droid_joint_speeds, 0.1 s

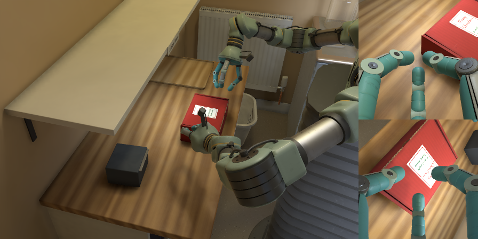R joints 52 30 -46 95 119 -100 46, 508 -56 163, -5 66 -75, 83 44 33, 40, tips 0 -28 147, 24 14 147, -24 14 147. L joints 83 64 -124 121 -24 -28 -125, 511 210 131, 71 -55 -45, -36 -82 44, 14, tips 0 15 147, 13 -7 147, -13 -7 146. Torso joints 469. Base. Camera 151 979 886, 36 -68 -64, -88 -47 1

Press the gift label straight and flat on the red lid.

[0.08, 0.14, 0.01, -0.03, 0.19, -0.07, -0.05, 0.72, 0.000, 0.000, 0.000, 0.000, 0.000, 0.000, 0.000, 0.000, 0.000, 0.00, 0.00, 0.00, 0.00, 0.00, 0.00, 0.00, 0.90, 0.000, 0.000, 0.000, 0.000, 0.000, 0.000, 0.000, 0.000, 0.000, 0.000, 0.000, 0.000, 0.00]
